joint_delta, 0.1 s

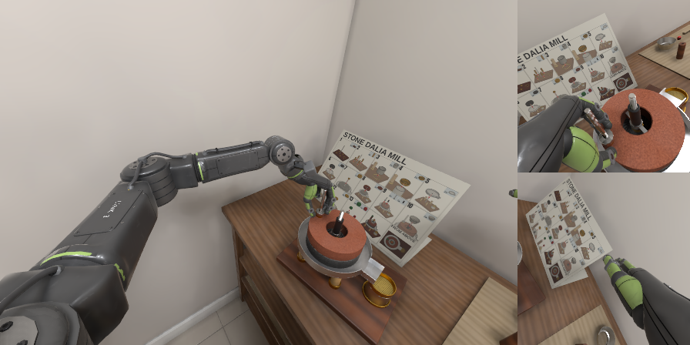R joints 80 57 -52 106 69 -91 36, 514 -280 327, -1 0 -100, 100 9 -1, 30, tips 56 104 74, 27 144 96, 4 154 102, -18 145 97, -40 123 85. L joints 80 38 -80 83 95 -55 7, 560 88 179, -21 -23 -95, -78 62 2, 26, tips 15 -27 124, 26 -67 124, 6 -69 125, -10 -43 56, -22 -42 51. Torso joints 457. Base. Head 28 36. Camera 102 40 622, 72 38 -58, 47 -89 0

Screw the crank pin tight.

R502499500498500498499499t500500501i500500500m500500499r500500500l500500500 L508531474610305529832499t500500499i499500501m500501500r500500500l500500500 T499 B500500500
